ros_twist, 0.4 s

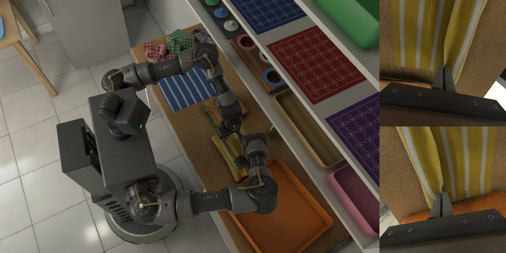R 528 -143 894, 0 0 -100, 98 18 0, 2. L 499 19 896, 0 0 -100, -98 -18 0, 3. Base. Camera 129 -456 2175, 15 41 -90, 95 -30 2

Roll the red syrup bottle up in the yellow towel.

right_twist: {linear: {x: 0.022, y: 0.004, z: 0.006}, angular: {x: 0.00, y: 0.00, z: 0.00}}
right_gripper: {position: 0.026}
left_twist: {linear: {x: 0.021, y: 0.005, z: 0.005}, angular: {x: 0.00, y: 0.00, z: 0.00}}
left_gripper: {position: 0.026}
cmd_vel: {linear: {x: 0.000, y: 0.000}, angular: {z: 0.000}}
